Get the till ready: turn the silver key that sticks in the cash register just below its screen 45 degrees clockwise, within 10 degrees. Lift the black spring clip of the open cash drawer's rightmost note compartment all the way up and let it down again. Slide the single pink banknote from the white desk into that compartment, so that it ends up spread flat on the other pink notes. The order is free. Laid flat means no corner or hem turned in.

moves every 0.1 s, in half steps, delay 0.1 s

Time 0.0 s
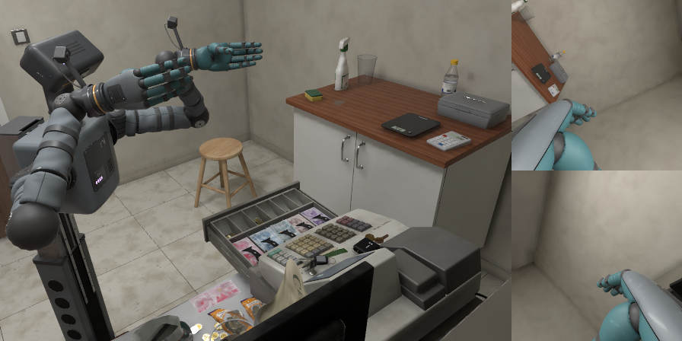C530 R457559457580489559554472421096t515488623i521606624m504606625r487607622l472604602e402607392 L492570531580484442440488421096t515512623i521394624m504394625r487393622l472396602e447631571

R496500501 L496500501
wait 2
L498498501
Rr500499500
Ri501500500m501500500r500480501l501492504
Ri502500500m502500500r501448487l503463506
Rr502437457l507439486
Rr502456447l507445457
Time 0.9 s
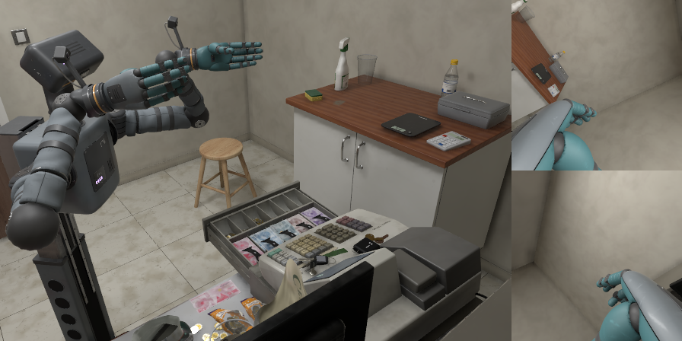C530 R457559457580489559554472421096t515488623i522605624m505606625r488569617l473581609e402607392 L492570531580484442440488421096t515512623i521394624m504394625r487393622l472396602e447631570

Ri501500500r502484459l505472452
Rr501498486l501496471
Rr500500498l500501491
Rr500500498l500500497
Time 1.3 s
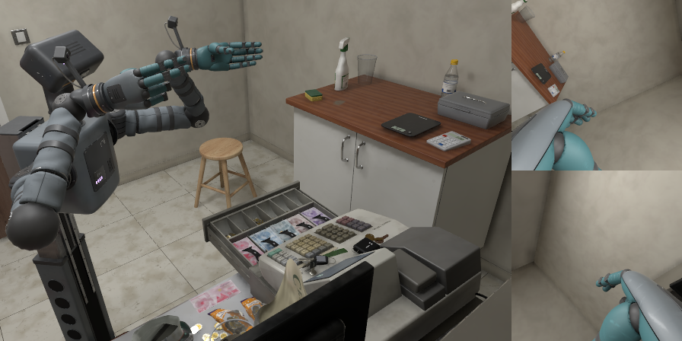C530 R457559457580489559554472421096t515488623i524605624m506606625r490540569l479539562e402607392 L492570531580484442440488421096t515512623i521394624m504394625r487393622l472396602e447631570

Rr500500498
Rr500500498l500500499 Li499500500m500507500r500502500
Rr500500498 Li497500500m500533494r500520501l501508504
Li495500500m501556473r501552487l503537506
Rr500501499 Li495500500m502552456r502563458l507561486
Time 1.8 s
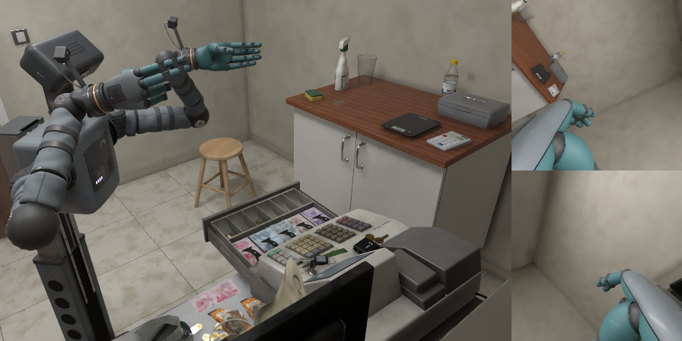C530 R457559457580489559554472421096t515488623i524605624m506606625r490539567l479539560e402607392 L492570531580484442440488421093t515512623i519394624m504415623r487405623l472400605e447631570

Lm502529460r502544447l507555457
Lm501509477r502516459l505528452
Lm501503492r501502485l501504471
Lm500501494l500499491
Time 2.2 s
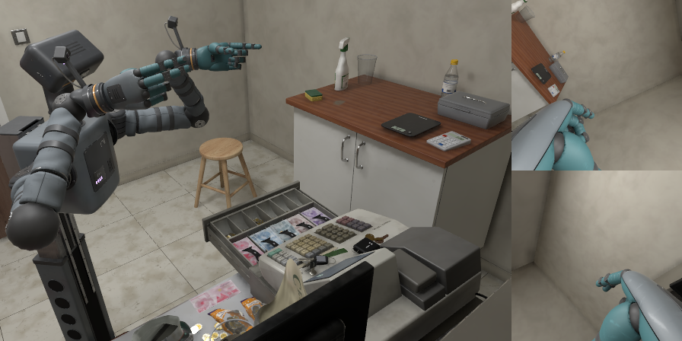C530 R457559457580489559554472421096t515488623i524605624m506606625r490540566l479539560e402607392 L492570531580484442440488421072t515512623i515395624m506456579r490460570l479462565e447631570

Lm500500496r500500498l500500498
Lr500499496l500500498
Lr500499497
R500502500498500501500t500504501i500493501m500496500 L499506498503500501500
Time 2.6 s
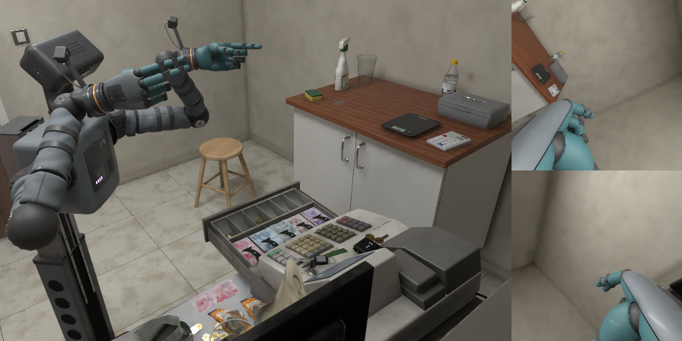C530 R457559457580489559554472421096t515488623i524605624m506606625r490540566l479539560e402607392 L492570531580484442440488421072t515512623i515395624m506457575r490460567l479461560e447631570

R508514499498502505500t500510501i500487501m500490500 L507522491510500503500
R519528499495506510500t500511501i500486501m500488500 L517544481517500505500
R528540500490508514500t500512500i500488500m500488500 L526566473526502507500
R534550500488508519500t500512500i500489500m500488500 L529578468532502512500
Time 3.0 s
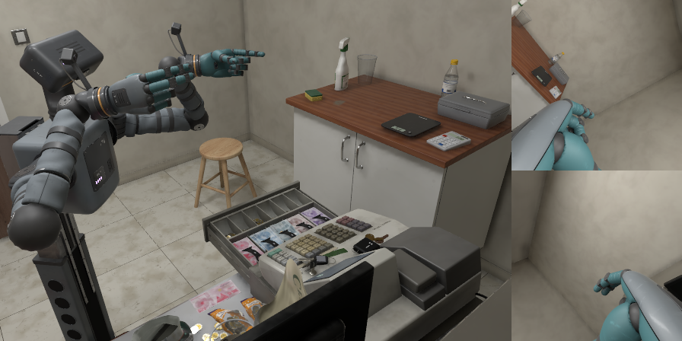C530 R461564456582495557554472420081t515498624i524592626m506596625r490540566l479539560e403607392 L495577527580492441440494420072t515512623i515395624m506457575r490460566l479461559e447634571

R536554500489508521500t500513500i500489500m500488500 L528584466534502511500e485526512
R536552500488508519500t500514500i500489500m501488500 L526584465534502511500e486524514
R536552500486510520500t500512500i500488500m501488500 L522588466534504511500e486526509
R536552500486510520500t500510500i500495500m500488500 L517590466534506511500e486528509
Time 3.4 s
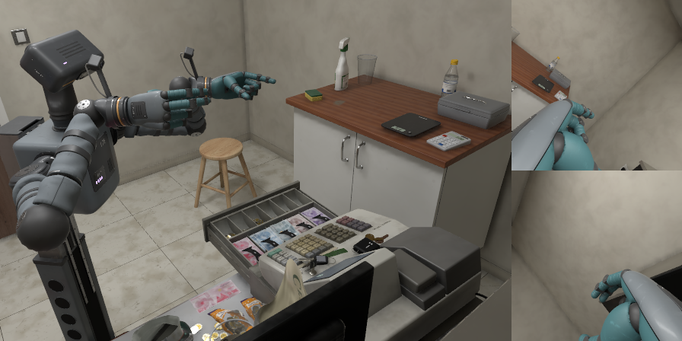C530 R470576456585513551553473419051t515513624i524578626m506581625r490540566l479539560e405609394 L501596520579514440439510421072t515512623i515395624m506457575r490460566l479461559e444640574

R536552500488508519500t500508500i500495500m500495500 L514592467534508511500e487526505
R536552500488508519500t500502500m500495500 L509590467533508509500e488524502
R536552500488510519500t500502500m500498500 L505592466533508509500e489520500
R536552500488510519500t500503499i500497499m500496499r500500499l500500499 L500594466533508509500e489520500
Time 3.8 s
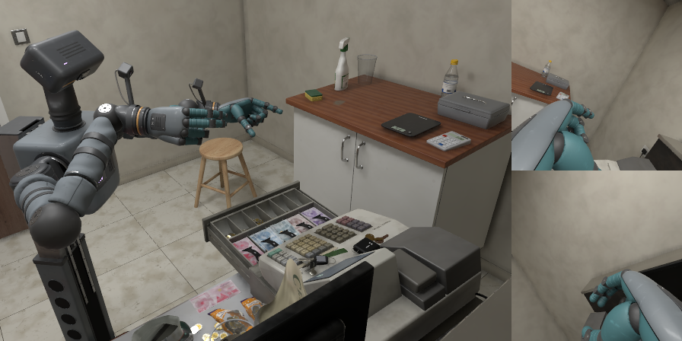C530 R478589455585530544552474418036t515521624i524572626m506572625r490540566l479539560e409610396 L504618512574534442434525429072t515512623i515395624m506457575r490460566l479461559e441646575

R537554501488508519500t499500500i500499500m500499500l500501500 L495594468531510510500
R538554499489510521500t500501500l501500500 L488594468531512510500
R538552499489510521500l500500501 L482594468533514509500
R537552501488508519500 L478592468533514509500e493518498
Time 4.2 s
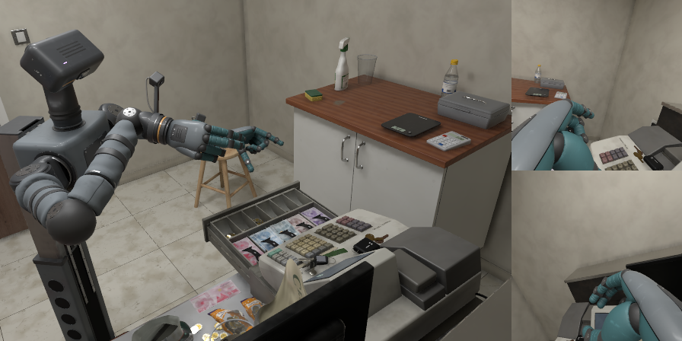C530 R487601454581547534550475417033t515522624i524570626m506570625r490540566l479539559e415610399 L503639505567553448427536443072t515512623i515395624m506457575r490460566l479461559e438651575

R537554501488508519500 L473590467531514508500e494516496
R538554499488510519500 L469590469531516508500e492518495
R538552499488510519500 L463590469531518508500e490520495
R539552501488508519500 L457588469530518506500e491520493
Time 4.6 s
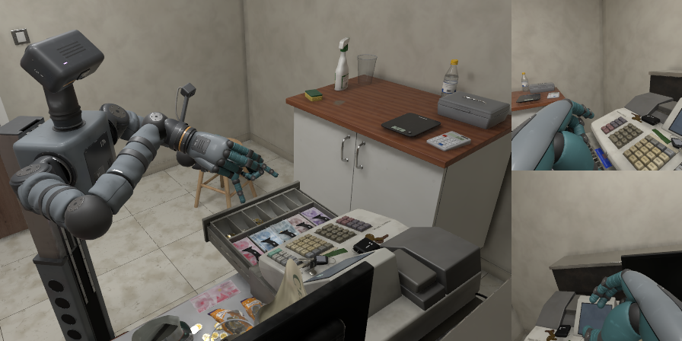C530 R496614453575562524548475416033t515523624i524570626m506571625r490540566l478539560e420612404 L497660498558568455419544461072t515512623i515395624m506457575r490460566l479461559e436655575

R539552501488508519500 L452586469528518507500
R539554501488510519500 L448584468528520507500
R539554501488510519500 L441580468527522505500
R539552501488508519500 L438578470527524505500e492518490
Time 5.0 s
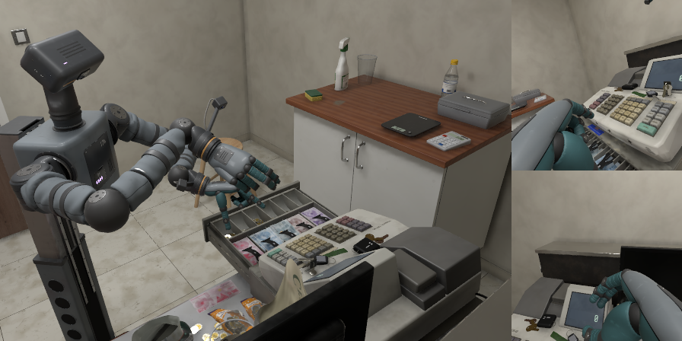C530 R505627453566574513546475415033t515523624i524570626m506571625r490540566l478539560e426613411 L486680492549579464413547484072t515512623i515395624m506457575r490460566l479461559e434661573

R538552499488508519500 L431576470527524505500e493516488
R538554499488510519500 L427570469525524504500e492520484
R539554501488510519500 L423566469525526504500e491522482
R539554501487508517500 L421562469523526504500e491522480
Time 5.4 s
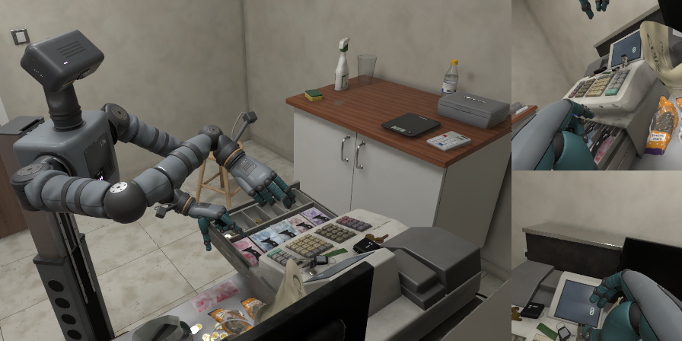C530 R514639452554584502544474414033t515523624i524570626m506571625r490540566l478539560e432615420 L470697486541587472411545509072t515512623i515395624m506457575r490460566l479461559e431665570

R539554501487508517500 L417558471522526503500e488522479
R536552500490508519500 L418552473520526501500e488522479
R532542499491508516500 L427544476518524502500e491518480
R525534499491506512500 L442532481513518502500e494514483
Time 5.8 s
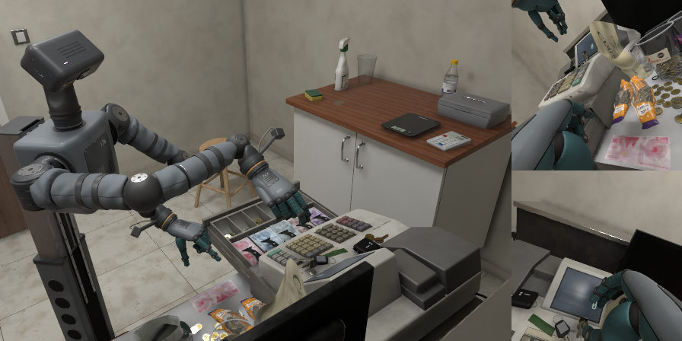C530 R522651452540591492543474414033t515523624i524570626m506571625r490540566l478539560e437618433 L452709480535591480415541534072t515512623i515395624m506457575r490460566l479461559e428671565

R517524500494504507500 L458522485509514501500
R508514499497502503500 L473514491504508501500
L485506495503504501500
hold
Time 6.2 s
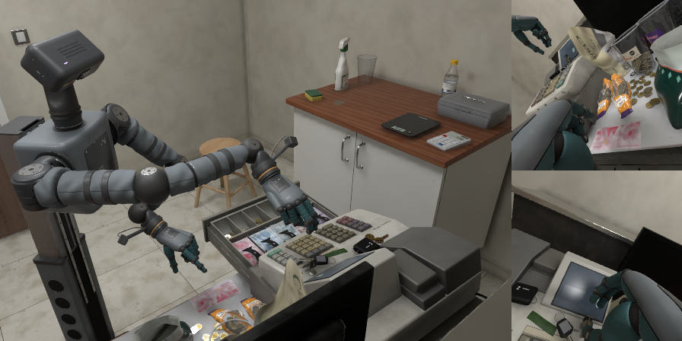C530 R526656451535593488542473414033t515523624i524570626m506571625r490540566l478539560e439620443 L444714478534592482418538543072t515512623i515395624m506457575r490460566l479461559e427673562

R496500499500500500500
hold
hold
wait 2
R493498498
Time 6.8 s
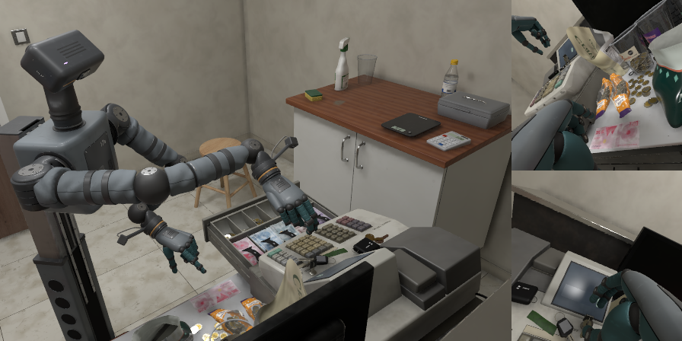C530 R526656451535593488542473414033t515523624i524570626m506571625r490540566l478539560e439620444 L444714478533593482418537544072t515512623i515395624m506457575r490460566l479461559e427673562

hold
R495496498
hold
R496498499
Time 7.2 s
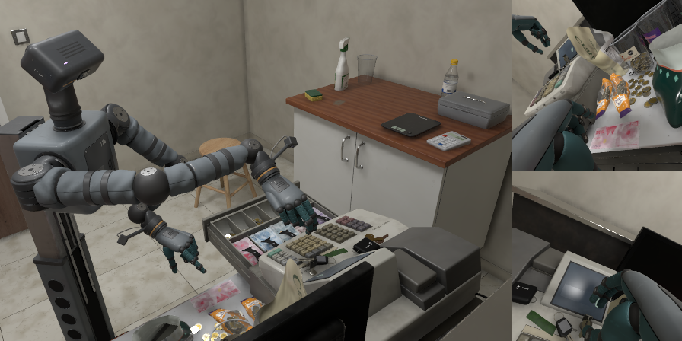C530 R525656451535593488542473414033t515523624i524570626m506571625r490540566l478539560e439620443 L444714478533593482418537544072t515512623i515395624m506457575r490460566l479461559e427673562

hold
hold
hold
hold
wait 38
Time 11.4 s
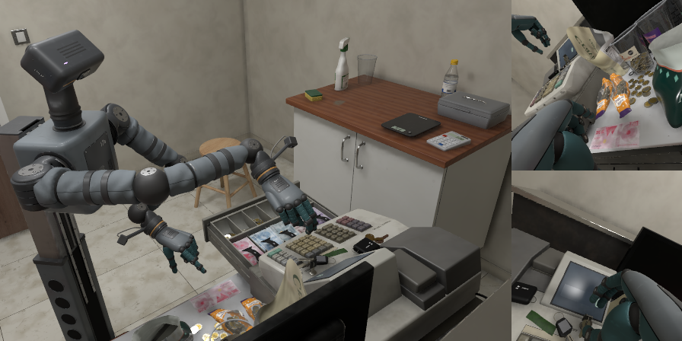C530 R525656451535593488542473414033t515523624i524570626m506571625r490540566l478539560e439620443 L444714478533593482418537544072t515512623i515395624m506457575r490460566l479461559e427673562

hold
hold
hold
hold
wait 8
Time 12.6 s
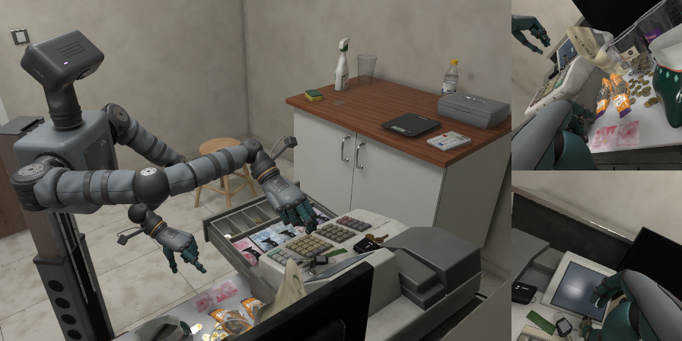C530 R525656451535593488542473414033t515523624i524570626m506571625r490540566l478539560e439620443 L444714478533593482418537544072t515512623i515395624m506457575r490460566l479461559e427673562

hold
hold
hold
hold
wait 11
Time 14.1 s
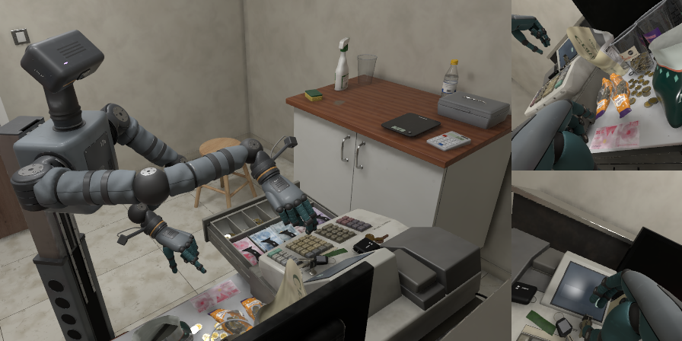C530 R525656451535593488542473414033t515523624i524570626m506571625r490540566l478539560e439620443 L444714478533593482418537544072t515512623i515395624m506457575r490460566l479461559e427673562

hold
hold
hold
hold
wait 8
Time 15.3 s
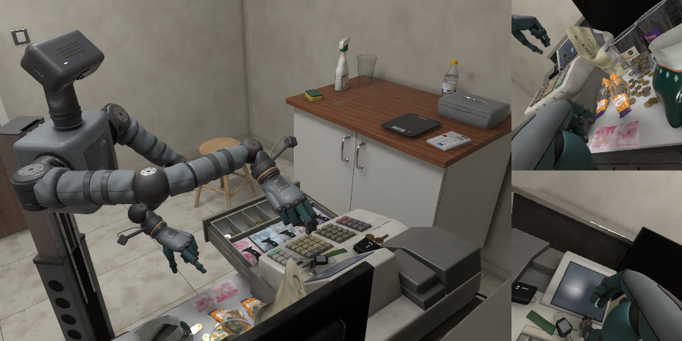C530 R525656451535593488542473414033t515523624i524570626m506571625r490540566l478539560e439620443 L444714478533593482418537544072t515512623i515395624m506457575r490460566l479461559e427673562

hold
hold
hold
hold
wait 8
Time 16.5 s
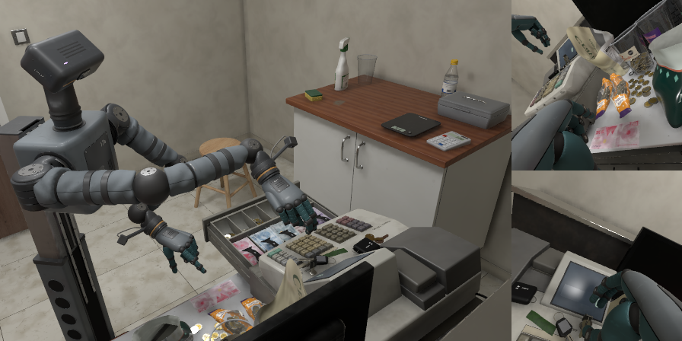C530 R525656451535593488542473414033t515523624i524570626m506571625r490540566l478539560e439620443 L444714478533593482418537544072t515512623i515395624m506457575r490460566l479461559e427673562

hold
hold
hold
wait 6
R497510492
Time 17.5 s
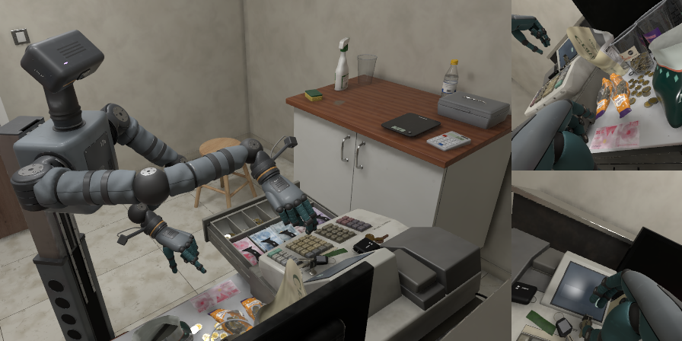C530 R525656451535593488542473414033t515523624i524570626m506571625r490540566l478539560e439620443 L444714478533593482418537544072t515512623i515395624m506457575r490460566l479461559e427673562

R500520483498500501500
R502534471499500503500
R505540466499502503500
R505542466499502503500
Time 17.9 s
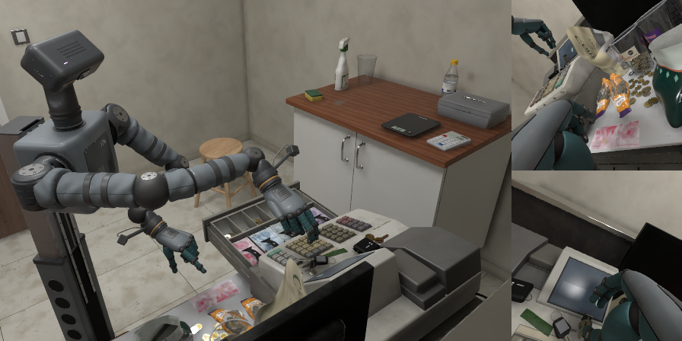C530 R526662447534593487542473414033t515523624i524570626m506571625r490540566l478539560e439622442 L444714478533593482418537544072t515512623i515395624m506457575r490460566l479461559e427673562

R505540473499500503500
R503536478
R501530485
R498522490
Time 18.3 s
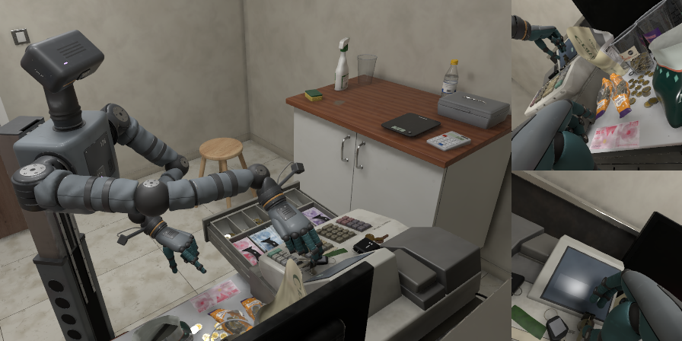C530 R528670441532594486542473414033t515523624i524570626m506571625r490540566l478539560e439626441 L444714478533593482418537544072t515512623i515395624m506457575r490460566l479461559e427673562

R499516496
R497510499
R496506499
hold
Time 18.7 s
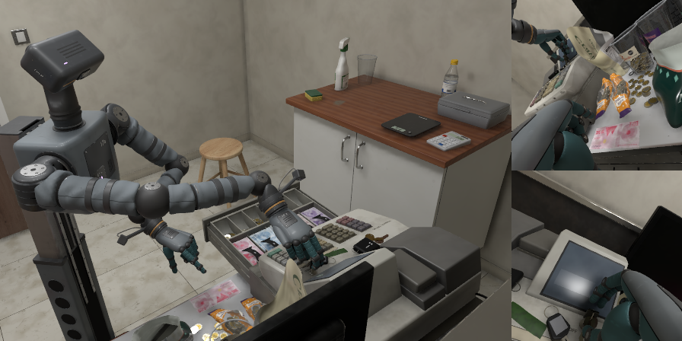C530 R528674440532594486542473414033t515523624i524570626m506571625r490540566l478539560e439629442 L444714478533593482418537544072t515512623i515395624m506457575r490460566l479461559e427673562

R496500499
hold
R496500499
hold
Rt500501500i500498500m500499500
Rt500505500i500494500m500495500
hold
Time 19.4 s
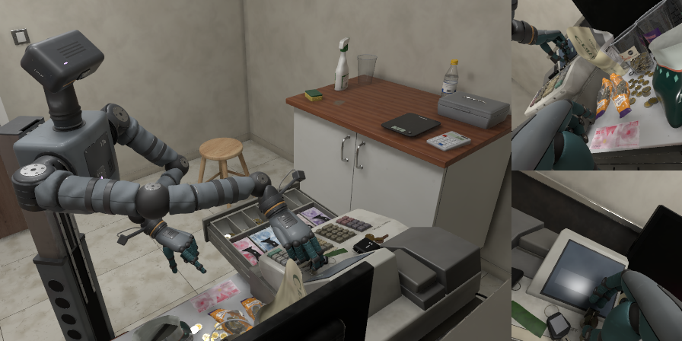C530 R528674440532594486542473414032t515523624i524570626m506570625r490540566l478539560e439629442 L444714478533593482418537544072t515512623i515395624m506457575r490460566l479461559e427673562

Rt500504500i500494500m500495500
Rt500504500i500494500m500495500
Rt500504500i500494500m500495500
Rt500504500i500494500m500495500
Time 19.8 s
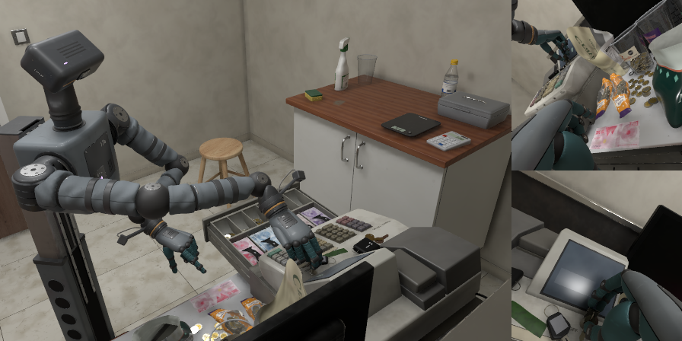C530 R528674440532594486542473414019t515529624i524562626m506563625r490540566l478539560e439629442 L444714478533593482418537544072t515512623i515395624m506457575r490460566l479461559e427673562

Rt500499500i500494500m500495500
Ri500494500m500495500
Ri500498499m500494500
Rt501511498i499494498m500496498l501500499
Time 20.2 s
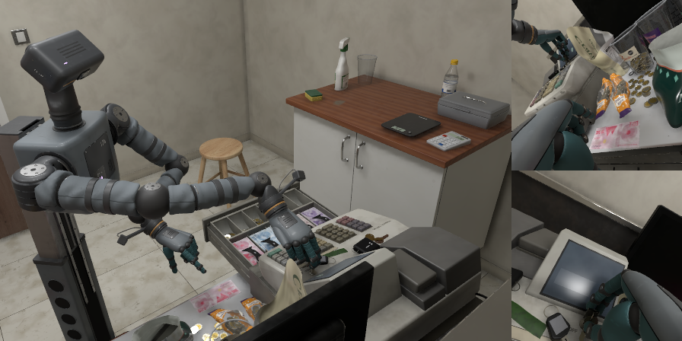C530 R528674440532594486542472414014t515528624i524556626m507558626r490540566l478539560e439629442 L444714478533593482418537544072t515512623i515395624m506457575r490460566l479461559e427673562

Rt502526492i497489495m499491495r500500498l501500497
Rt504537484i496482492m499486491r500500497
Rt504536483i496481491m498484490r500500497
Rt504535483i495478490m498481489r500500497l501500497
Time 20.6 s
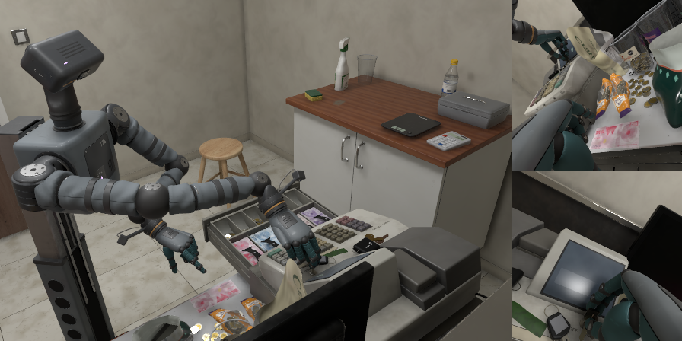C530 R528674440532594486542473414009t515533624i524556626m507558626r490540564l479539558e439629442 L444714478533593482418537544072t515512623i515395624m506457575r490460566l479461559e427673562

Rr500500497
Rm502490495
Ri492476488r500500497l500500498
hold
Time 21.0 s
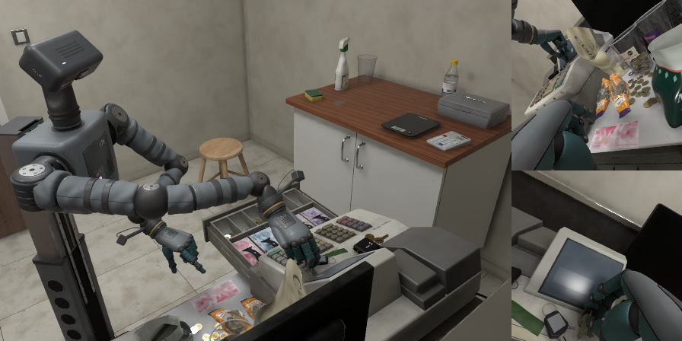C530 R527674440532594487542473413002t514537623i526557626m505552623r490540560l479539555e439629442 L444714478533593482418537544072t515512623i515395624m506457575r490460566l479461559e427673562

Rt507531485i492473487m501488494r500501497l500500498
L498500501
R500500500
Ri493473487r499501499l500501499
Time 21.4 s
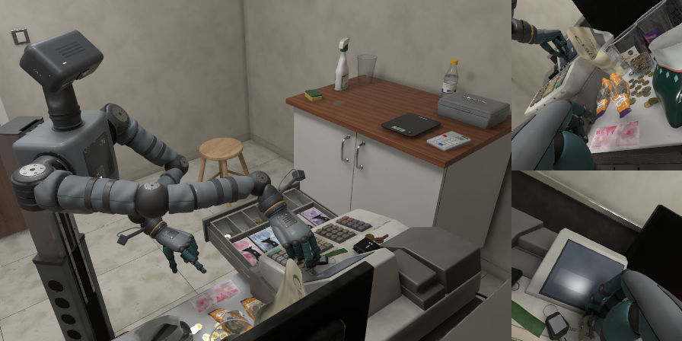C530 R528674440532594486542473413000t511539622i525556626m502550623r491541557l479539553e439629442 L444714478533593482418537544072t515512623i515395624m506457575r490460566l479461559e427673562

hold
hold
Rt510530486i493472486r500501499l500501499
hold
hold
Rt511530485i493471484m503489493r500501499l500501499
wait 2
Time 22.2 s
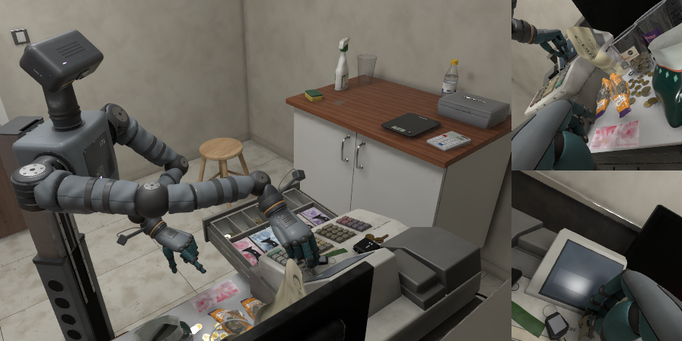C530 R527674440531594486542473413000t512539622i524556627m504551624r490542556l478542551e439629442 L444714478533593482418537544072t515512623i515395624m506457575r490460566l479461559e427673562

Ri493472485m500490494
R506502504499498498500t505531484i493477490m498487492
R506502504
hold
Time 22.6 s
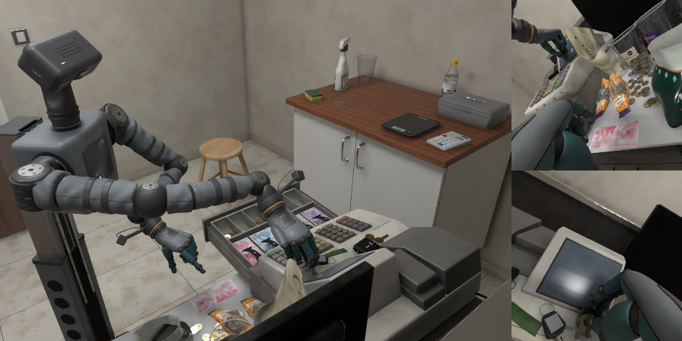C530 R527674439531594486542473413000t516538623i527556627m508550624r490543555l478542550e439629442 L444714478533593482418537544072t515512623i515395624m506457575r490460566l479461559e427673562

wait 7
R507502506
hold
hold
R507502506502500493500
R507502506503504490500
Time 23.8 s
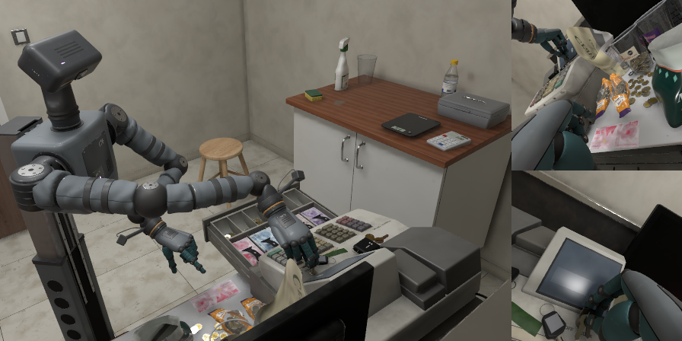C530 R527674439531594486542473413000t515538623i527556627m507550624r490543555l478542550e439629443 L444714478533593482418537544072t515512623i515395624m506457575r490460566l479461559e427673562

R507502506504508488500
R507502506508512486500
R507502506507514485500e500498513
R507502506506514483500
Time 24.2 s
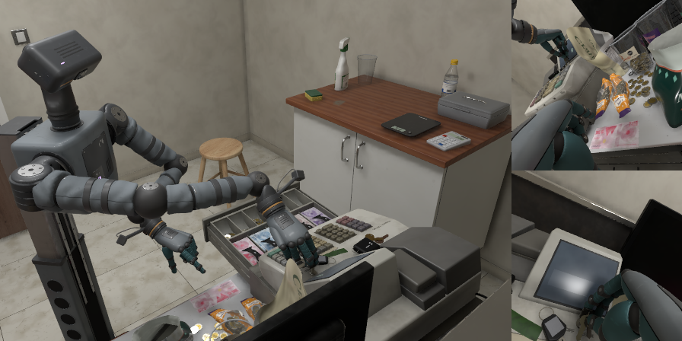C530 R527674439535593487535474410000t515539623i527555627m507550624r490543555l478542550e439629443 L444714478533593482418537544072t515512623i515395624m506457575r490460566l479461559e427673562

R507504506506512483500
R508504505506512483500
R508504505508514480500
R509504507507514478500
